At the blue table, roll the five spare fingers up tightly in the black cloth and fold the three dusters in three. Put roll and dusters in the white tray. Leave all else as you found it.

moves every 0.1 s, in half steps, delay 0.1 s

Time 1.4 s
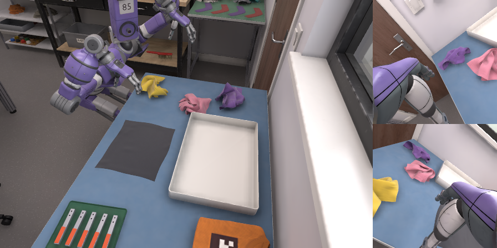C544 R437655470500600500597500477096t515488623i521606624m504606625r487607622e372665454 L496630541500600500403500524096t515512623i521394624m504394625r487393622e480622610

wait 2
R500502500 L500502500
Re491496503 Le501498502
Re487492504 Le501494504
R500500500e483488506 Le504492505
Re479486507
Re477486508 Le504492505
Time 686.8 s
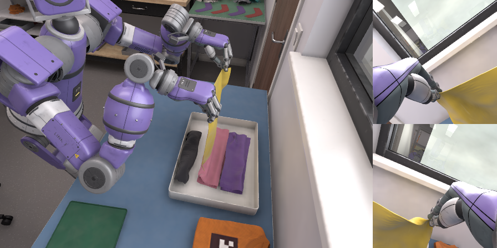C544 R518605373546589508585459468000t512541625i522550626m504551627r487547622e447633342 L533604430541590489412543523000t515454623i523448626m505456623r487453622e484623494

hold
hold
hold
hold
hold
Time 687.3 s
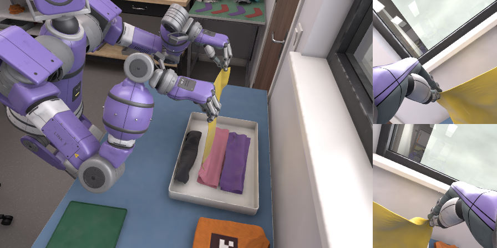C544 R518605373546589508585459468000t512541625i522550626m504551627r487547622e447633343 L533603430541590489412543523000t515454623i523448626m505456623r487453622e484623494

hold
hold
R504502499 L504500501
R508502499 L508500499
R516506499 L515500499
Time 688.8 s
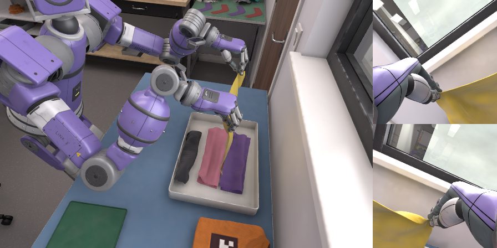C544 R534612370545589508586459470000t512541625i522550626m504551627r487547622e447633344 L548607429541591490412542521000t515454623i523447626m505456623r487453622e485623492

R530520494501500504500 L530522494501500504500
R527520493501498504500 L526522496499500504500
R521518493501498504500 L522522497499500504500
R513512496 L516514497
R508508497 L508510499501500502500
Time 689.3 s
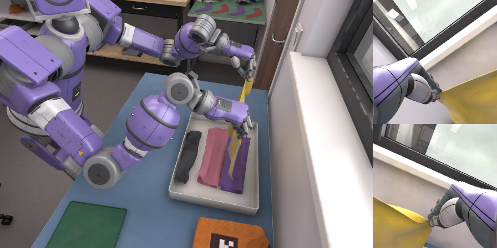C544 R541617369542590510588463471000t512541625i522550626m504551627r487547622e449633345 L555612428537592491410538522000t515454623i523447626m505456623r487453622e485623490

R504504499 L504504499
hold
hold
hold
hold
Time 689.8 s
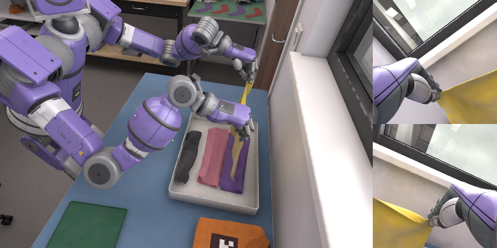C544 R542618368541590510588463471000t512541625i522550626m504551627r487547622e449633346 L556614427536593491410537522000t515454623i523447626m505456623r487453622e486623489

hold
hold
hold
hold
hold
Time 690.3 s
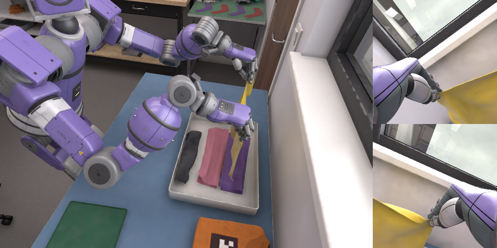C544 R542618368541590510588463471000t512541625i522550626m504551627r487547622e449633346 L556613427536593491410537522000t515454623i523447626m505456623r487453622e486623489

hold
hold
hold
hold
hold
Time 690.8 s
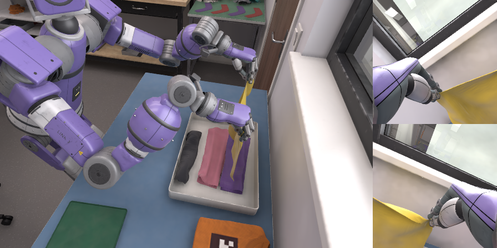C544 R542618368541590510588463471000t512541625i522550626m504551627r487547622e449633346 L556613427536593491410537522000t515454623i523447626m505456623r487453622e486623489

hold
hold
hold
hold
hold
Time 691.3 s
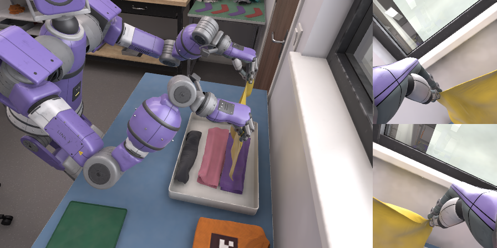C544 R542618368541590510588463471000t512541625i522550626m504551627r487547622e449633346 L556613427536593491410537522000t515454623i523447626m505456623r487453622e486623489

hold
hold
hold
R502502499 L502502499
R503506497 L504506499
R506514494501500502500 L507514496
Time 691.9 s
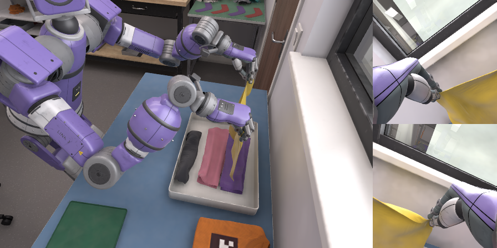C544 R542618368542590510588463471000t512541625i522550626m504551627r487547622e449633346 L556614427536593491410538522000t515454623i523447626m505456623r487453622e486623489

R508520491 L506520494
R506522492 L506522492
R502522493 L502522493
R498520494 L499520496
R496518499499500503500 L496516501
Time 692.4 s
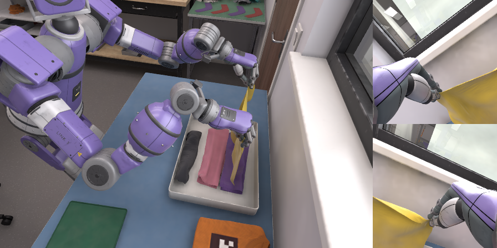C544 R543623366541591510588464471000t512541625i522550626m504551627r487547622e447635345 L558618426536593491410537522000t515454623i523447626m505456623r487453622e484625488

R488514502 L489514504503500501500
R480512504501500504500 L480514504501500504500
R475512506 L474512504501500504500
R471512508501500504500 L471510508501500504500e493504517
R471512508 L471510508
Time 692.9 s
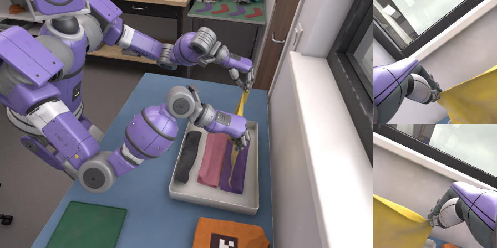C544 R539627367539592510589466470000t512541625i522550626m504551627r487547622e444637345 L554622426535593492409536522000t515454623i523447626m505456623r487453622e482628490

R475508506 L473512507501500502500
R475510506 L475510506
R474510504e482508489 L477508506
R474510504 L477510506
R477510506 L475510506
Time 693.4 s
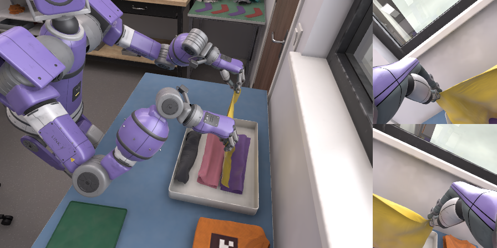C544 R532630369538592510590467470000t512541625i522550626m504551627r487547622e439640343 L547625428534594492409535523000t515454623i523447626m505456623r487453622e480630494

R477510506 L475510506
R477510506 L477510506
R477512506501498502500 L477512506
R477512506 L477512506501500502500
R477512506 L478512505
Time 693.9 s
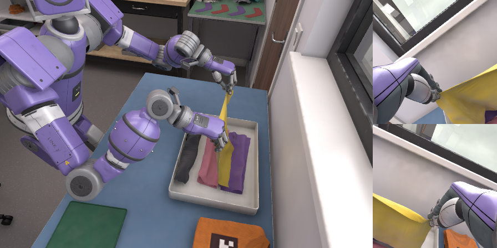C544 R526632370537592511590467471000t512541625i522550626m504551627r487547622e435643342 L540628430534594492409535523000t515454623i523447626m505456623r487453622e477633497

R478514505501500502500 L478514505501500502500
R480516504 L478516505501500504500
R480516504501500504500 L480516504
R482514504 L482514504501500504500
R484512503499500504500 L485512505
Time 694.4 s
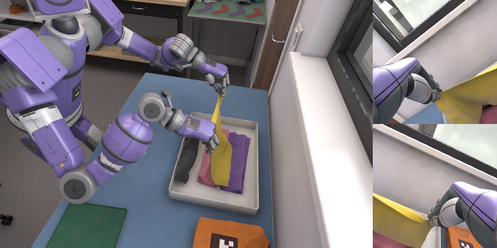C544 R520636372536593512590469471000t512541625i522550626m504551627r487547622e430646342 L534632431532595493408532523000t515454623i523447626m505456623r487453622e474636499

R489510504 L489510504
R492506503 L494506502
hold
hold
hold
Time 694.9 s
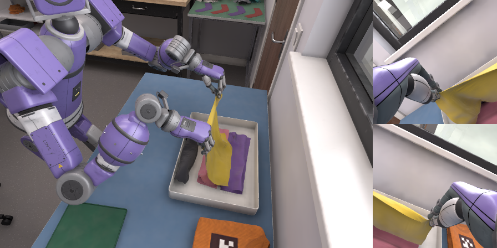C544 R517638372534593511591470471000t512541625i522550626m504551627r487547622e428647342 L532634432531595493408531523000t515454623i523447626m505456623r487453622e472637501

hold
hold
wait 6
R503498501 L500498500
R504494501 L504494499
R510488499501500497500 L508488499498504501500
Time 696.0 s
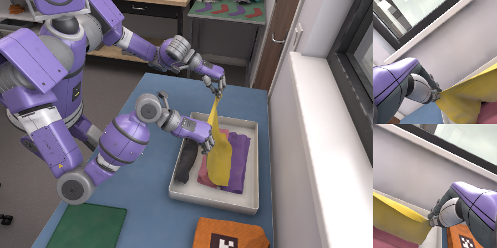C544 R517638373534593511591470471000t512541625i522550626m504551627r487547622e428647342 L532634432530595493408531523000t515454623i523447626m505456623r487453622e472637501

R514484497 L512484498497506499500
R516480497499500496500 L516480499499506498500
R518478498499500496500 L520478497499508498500
R522476497 L522478497499508498500
R522478497499500498500 L520478497499508498500
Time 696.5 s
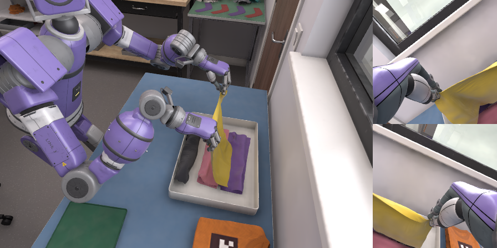C544 R522633372536592511590468471000t512541625i522550626m504551627r487547622e432645342 L536629431531595490410533528000t515454623i523448626m505456623r487453622e474634500

R523478499 L520478497499508498500
R521480499501500497500 L522478497499510498500
R523480499 L525480498499510498500
R525480498 L525480498497510499500
R525480498 L523480499500510500500
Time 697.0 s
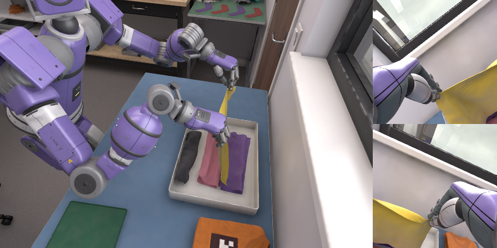C544 R528628371538592512590467471000t512541625i522550626m504551627r487547622e438642343 L542623430531594487413534535000t515453623i523448626m505456623r487453622e478630500

R525480500 L525478498500510500500
R525482500 L525478500500510500500
R525482500 L527478499500510500500
R527484499 L527482499500510500500
R527484499 L527484499500510500500
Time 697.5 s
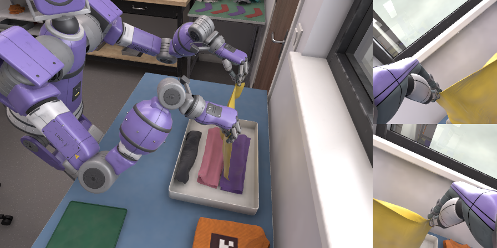C544 R535623371538592512590467471000t512541625i522550626m504551627r487547622e444637345 L549617430530594485416534543000t515453623i523448626m505456624r487453622e481626499

R527486499 L527490499499510498500
R527488499 L527494499497510499500
R530490501 L529498499498512501500
R530492501 L530498501500512500500
R529492499 L530502501500510500500
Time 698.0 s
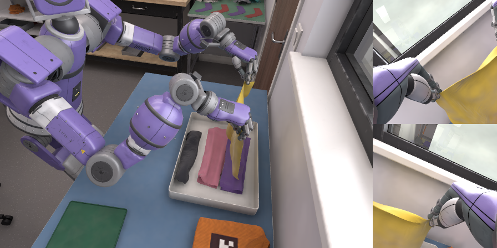C544 R542619371538592512590467471000t512541625i522550626m504551627r487547622e450633347 L556615430528594481421534551000t515453623i523448626m505456624r487453622e484622497

R529492499 L529504499500510500500
R527494499 L527504498499508498500
R523496501 L523504499499508498500
R516496499 L516504499500506500500
R511498501 L511502501
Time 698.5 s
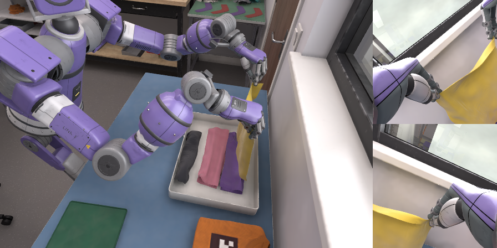C544 R549618371538592512590467471000t512541625i522550626m504551627r487547622e454629350 L563616429527594479426534558000t515453623i523448626m505456624r487453622e486620495

L506502500
hold
hold
hold
hold
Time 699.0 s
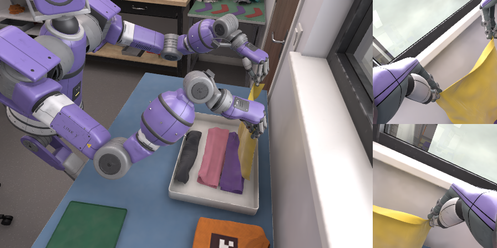C544 R550618371538592512590467471000t512541625i522550626m504551627r487547622e455628350 L564617429526594479426534558000t515453623i523448626m505456624r487453622e486619494

hold
hold
hold
hold
hold
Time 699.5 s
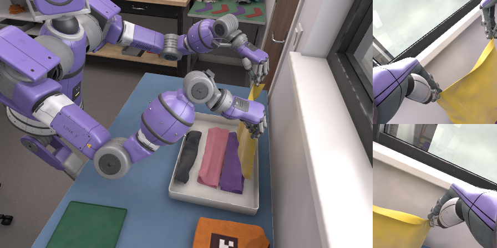C544 R550618371538592512590467471000t512541625i522550626m504551627r487547622e455628350 L564617429526594479426534558000t515453623i523448626m505456624r487453622e486619494

hold
hold
hold
hold
hold
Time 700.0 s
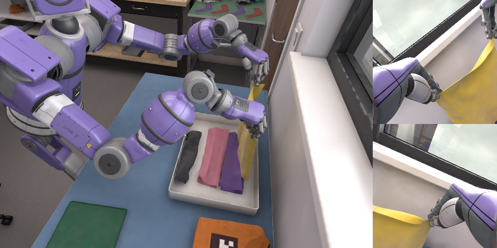C544 R550618371538592512590467471000t512541625i522550626m504551627r487547622e455628350 L564617429526594479426534558000t515453623i523448626m505456624r487453622e486619494

hold
hold
hold
R497502499 L498502501
R496506499 L496506499500502500500
R493510498 L492510501
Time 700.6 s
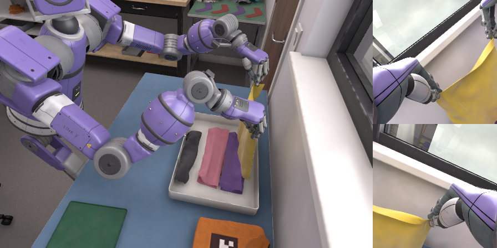C544 R550618371538592512590467471000t512541625i522550626m504551627r487547622e455628350 L564617429526594479426534558000t515453623i523448626m505456624r487453622e486619495

R489514499498500501500 L489512499
R485516499e485512488 L485514501
R481516500e483512487 L482516502502502499500e489510516
R478514499 L479514501e489508518
R477512499 L479510501500500500500
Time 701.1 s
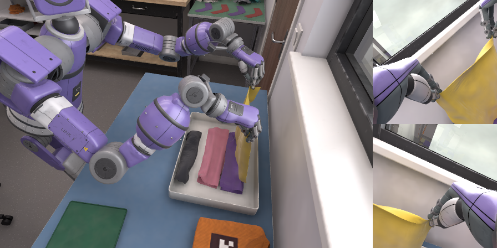C544 R547621371538592511590467471000t512541625i522550626m504551627r487547622e452631348 L561620429526594479427534559000t515453623i523448626m505456624r487453622e484622497

R477510499 L477510501
R477508499 L475506502
R475508500 L475506502
R473508501 L473506502
R475506500 L473506502
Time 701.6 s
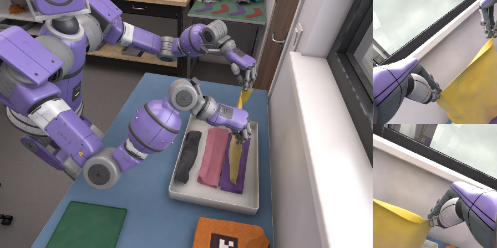C544 R540624371538592511590467471000t512541625i522550626m504551627r487547622e447635346 L555623430527594479427534559000t515453623i523448626m505456624r487453622e481625501

R475508500 L475508500
R475508502 L477506499
R475508502 L475506502
R475508502 L476506504500498500500
R475510500 L475506502500496500500
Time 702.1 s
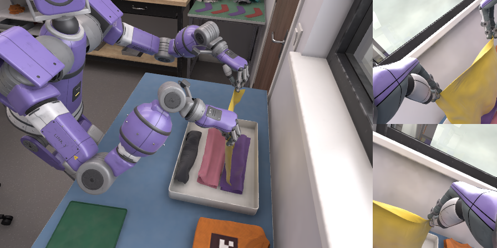C544 R534626371538592511590467471000t512541625i522550626m504551627r487547622e443638344 L548624430527594479427534559000t515453623i523448626m505456624r487453622e478627504

R475510500 L475506500
R475510500 L475506502500496500500
R477510501 L475508502
R478510503 L475508502501496502500
R478512503 L476510504501496502500
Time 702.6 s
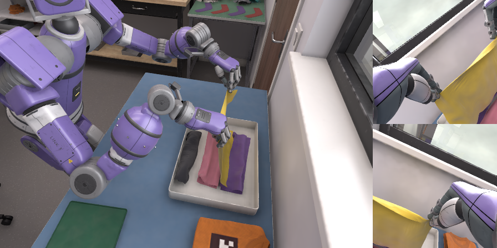C544 R527629371538592511590467471000t512541625i522550626m504551627r487547622e438642343 L541626431528594479425534557000t515453623i523448626m505456624r487453622e475630506

R477512501 L478508503500494500500
R475514502 L477510501500494500500
R478512503 L477510501501494502500
R478514503501500502500 L478512503503494501500
R478514503 L478512503503494501500
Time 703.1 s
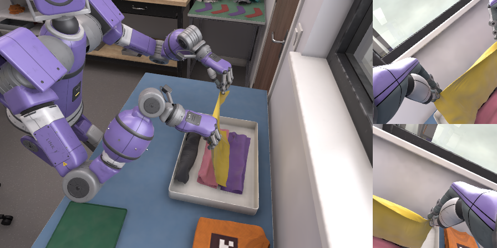C544 R521632372538592511590467471000t512541625i522550626m504551627r487547622e432645342 L535629431528594481422534553000t515453623i523448626m505456624r487453622e472632508

R478516503501500504500 L480512503501494502500
R480514503 L480514503501492504500
R482514504501498502500 L482514502501492504500
R486512503501498502500 L484510501501494502500
R490510501 L488508502501496502500
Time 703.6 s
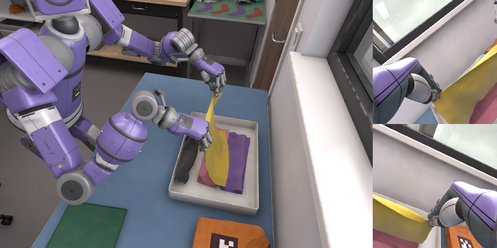C544 R515636373536593512590469471000t512541625i522550626m504551627r487547622e428647341 L530632432527595484418532548000t515453623i523448626m505456624r487453622e469635509

R494506500 L494504502
L498502501502498499500
hold
R500500500
hold
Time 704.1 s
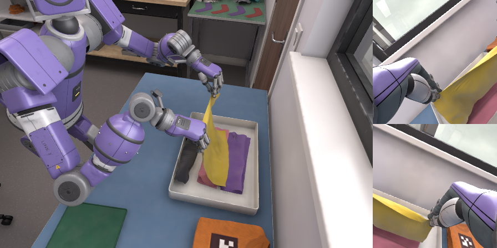C544 R514637373535593512591469472000t512541625i522550626m504551627r487547622e426648341 L528633433527595486417531546000t515453623i523448626m505456624r487453622e468636509

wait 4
R496500501 L498500501
R492500503 L494500502498498501500
R485502505499500503500 L489500504499496503500
R480502504 L484502503501496502500
R480502504501500504500e494498494 L484502503501496502500
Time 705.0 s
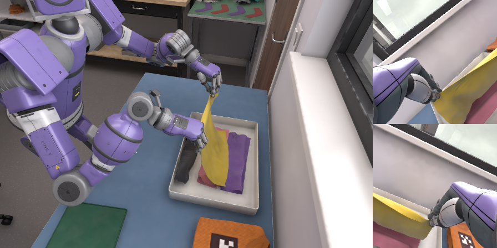C544 R511637374534593512591470472000t512541625i522550626m504551627r487547622e425648341 L526633433527595486416530545000t515453623i523448626m505456624r487453622e468636509

R482504504501500504500 L484506503501494504500
R487512504501500504500 L486512503501494504500
R491522503501500504500 L488522502501496504500
R494528502501500504500 L491528503501496504500
R496530501501498504500 L492530503503494503500
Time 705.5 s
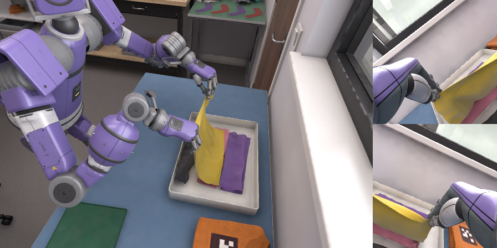C544 R507641375531594513592473471000t512541625i522550626m504551627r487547622e422649341 L522637434524596487413527541000t515453623i523448626m505456624r487453622e466637509

R498528501 L496528499
R500520500 L499520498501496502500
R508514497 L506514498
R516508497 L516508497500496500500
R525506494 L525506494500496500500
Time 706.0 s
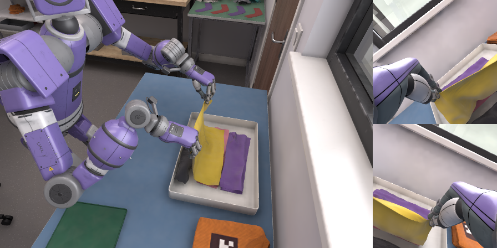C544 R508647375530594513593475472000t512541625i522550626m504551627r487547622e419651341 L522643434523597489411525538000t515453623i523448626m505456624r487453622e464640509

R531504492 L531504492500496500500
R531504492 L531504492
R530506494 L530506494499498498500
R526508496 L526508496499496498500
R523510494 L523510494500496500500
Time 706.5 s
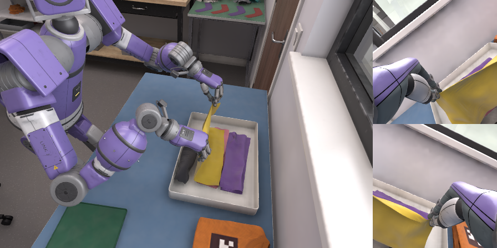C544 R516648373530595513593475472000t512541625i522550626m504551627r487547622e423650342 L530644432524597490410526536000t515453623i523448626m505456624r487453622e467640505

R521512493 L523512494
R522514495 L522514495500498500500
R522516495 L522516495
R522518495 L522518495499498498500
R522518495 L520518496
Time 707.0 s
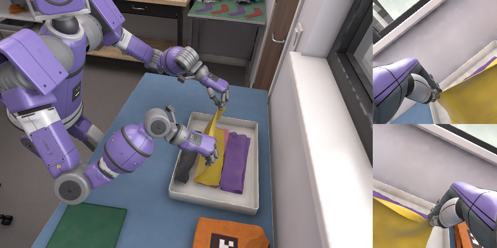C544 R522652371530595513593475472000t512541625i522550626m504551627r487547622e425649343 L536648431524597491409526534000t515453623i523448626m505456624r487453622e468640502

R520516496 L520518496500496500500
R520516496 L520516496
R519518494 L520516496
R517520494 L518518496
R516520497 L517520494500498500500
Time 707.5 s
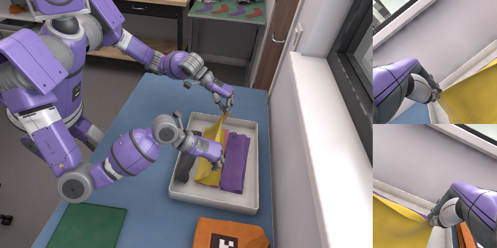C544 R527657370530594513593475472000t512541625i522550626m504551627r487547622e426649344 L542652429524597491409526532000t515453623i523448626m505456624r487453622e468641499

R516520497 L516522497
R518520496 L516522497
R516520497 L513520496e503498497
R512516498 L511516496
R508512497 L508510499
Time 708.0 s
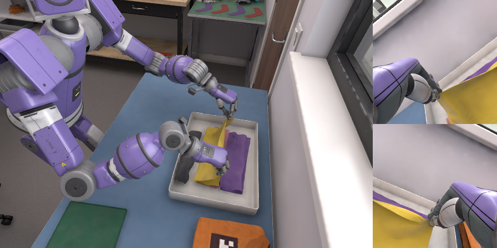C544 R531662369530594513593475472000t512541625i522550626m504551627r487547622e428650346 L546658428524597491409526532000t515453623i523448626m505456624r487453622e468642497

R504508499 L506506498
L502504499500498500500
hold
hold
hold
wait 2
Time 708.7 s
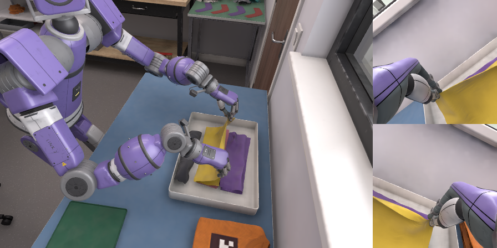C544 R532663369530594513593475472000t512541625i522550626m504551627r487547622e428650346 L547659428524597491408526531000t515453623i523448626m505456624r487453622e469642497

R504500499 L504500499
R508500497 L508500497
R512500498 L512502498
R516502497 L516502497
R518504496 L518504496
R517506494 L518506496
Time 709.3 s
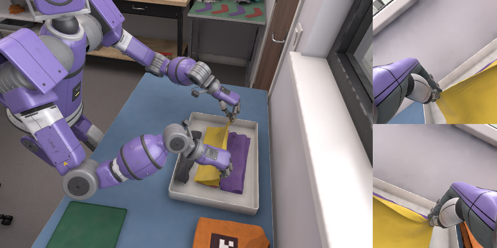C544 R534663368530594513593475472000t512541625i522550626m504551627r487547622e429649347 L549660428524597491408525531000t515453623i523448626m505456624r487453622e470642495

R511508496 L511508496
R508508497 L506510498499500498500
R502512499e501498496 L502512499
R500514500 L500516500
R497516499 L498516501
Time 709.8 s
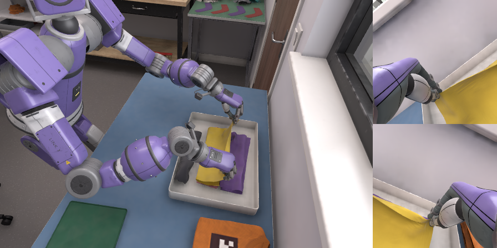C544 R537666368530594513593475472000t512541625i522550626m504551627r487547622e431648347 L552662427525596491409526531000t515453623i523448626m505456624r487453622e470642494

R498516501 L498516501
R498514501 L498512501
R498508501 L498508501
R498504501
hold
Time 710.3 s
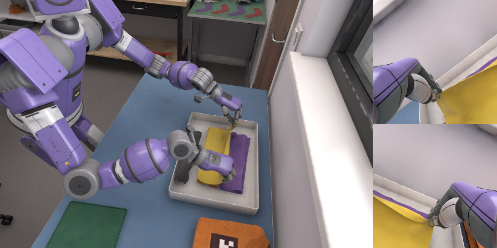C544 R537669368530594513593475472000t512541625i522550626m504551627r487547622e430649347 L551665427525596491409526531000t515453623i523448626m505456624r487453622e469643494

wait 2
R502502499 L500502500
R504506499 L502504499503500501500
R506508500 L502508499
R506510498501502502500 L502508499
R498508501500502500500 L494508502
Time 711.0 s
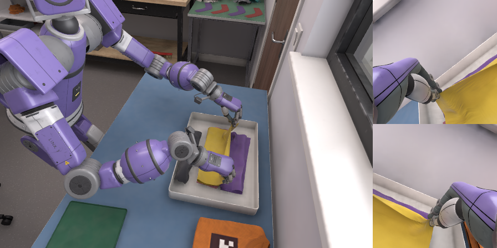C544 R537670368530594513593475472000t512541625i522550626m504551627r487547622e430649347 L551666427524597492408526531000t515453623i523448626m505456624r487453622e469643494

R486504503 L484504503499500498500
R478502505499500498500 L478502505
R477502506499500498500 L475504506499500498500
R478506505499500498500 L477506506499500498500
R480506504 L478508505499500496500
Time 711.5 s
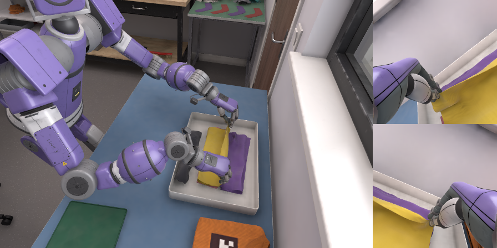C544 R534672368531594513592474471000t512541625i522550626m504551627r487547622e426651348 L547668428525596492409527531000t515453623i523448626m505456624r487453622e466645496

R482506504 L480508504
R485506505499500498500 L480510504499500498500
R486508503 L480510504499500498500
R486508503 L480510504499500498500
R484508503 L480510504499500498500
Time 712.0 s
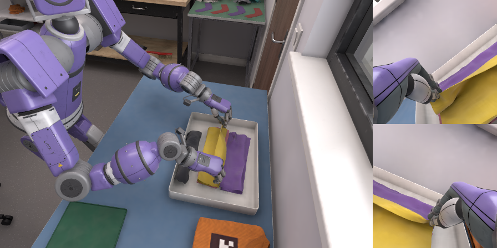C544 R529673370532594512592472471000t512541625i522550626m504551627r487547622e422653347 L542670429528596491410529531000t515453623i523448626m505456624r487453622e461647499

R485508505499500498500 L480512504499500496500
R484506503 L480512504
R484506503499502498500 L481512506499500496500
R486506503 L483510506499500496500e484504514
R487506504 L480512504e484504514
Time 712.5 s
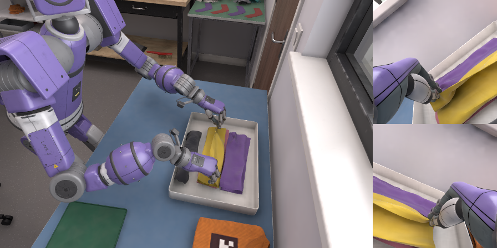C544 R525675370534593512591471471000t512541625i522550626m504551627r487547622e417655348 L537673430531595490411532531000t515453623i523448626m505456624r487453622e455650502

R486506503 L482512504499498498500e482504510
R486506503 L482512504
R489506504 L484512503
R491504503 L484510503
R494502502 L491506503
